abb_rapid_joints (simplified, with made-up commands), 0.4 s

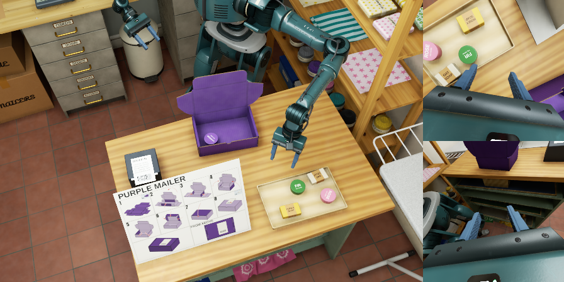R joints 81 89 -105 129 139 -40 -83, 310 -180 1017, 8 86 -50, 100 -9 1, 58. L joints 102 92 -109 89 86 -63 11, 425 592 992, 33 8 -94, 23 -97 0, 70. Torso joints 453. Base. Camera 1210 963 2442, -40 -36 -84, -64 77 -3
T_ROB_R: MoveAbsJ [80.7,88.9,-104.8,129.4,139.0,-39.5,-83.0], v10, fine, tool0;
T_ROB_R: g_MoveTo 58.4;
T_ROB_L: MoveAbsJ [102.3,91.8,-109.2,88.6,85.9,-63.4,11.0], v10, fine, tool0;
T_ROB_L: g_MoveTo 69.7;
Set_torso [453.4];
Set_base [0.0,0.0,0.0];

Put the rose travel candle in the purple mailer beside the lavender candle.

T_ROB_R: MoveAbsJ [80.6,88.9,-104.6,129.4,138.9,-39.5,-83.0], v10, fine, tool0;
T_ROB_L: MoveAbsJ [97.6,87.3,-108.1,65.1,88.6,-61.3,16.5], v400, fine, tool0;
Set_base [-0.1,0.1,0.0];
